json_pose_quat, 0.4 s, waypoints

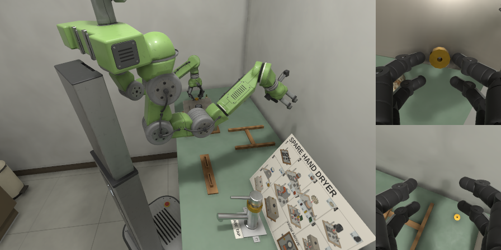R 626 -368 318, 68 -14 -71, -21 -98 0, 54, tips 18 -35 147, 18 35 146, -18 35 146, -18 -35 147. L 606 250 131, 0 0 -100, -90 43 0, 34, tips 18 25 147, 18 -25 147, -18 -25 146, -18 25 146. Base. Camera -230 -743 807, 49 65 -58, 76 -64 -8
{"right": {"position": [0.626, -0.368, 0.318], "rotation": [0.039, 0.921, -0.097, 0.376], "gripper": 0.054, "thumb": [0.018, -0.035, 0.147], "index": [0.018, 0.035, 0.146], "middle": [-0.018, 0.035, 0.146], "ring": [-0.018, -0.035, 0.147]}, "left": {"position": [0.606, 0.250, 0.131], "rotation": [0.002, 0.536, -0.844, 0.000], "gripper": 0.034, "thumb": [0.018, 0.025, 0.147], "index": [0.018, -0.025, 0.147], "middle": [-0.018, -0.025, 0.146], "ring": [-0.018, 0.025, 0.146]}, "base": [0.000, 0.000, 0.000]}

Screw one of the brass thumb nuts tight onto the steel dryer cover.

{"right": {"index": [0.018, 0.036, 0.146], "middle": [-0.018, 0.036, 0.146]}, "left": {"position": [0.589, 0.248, 0.131], "rotation": [0.001, 0.869, -0.495, -0.002], "middle": [-0.018, -0.026, 0.147], "ring": [-0.018, 0.026, 0.147]}}
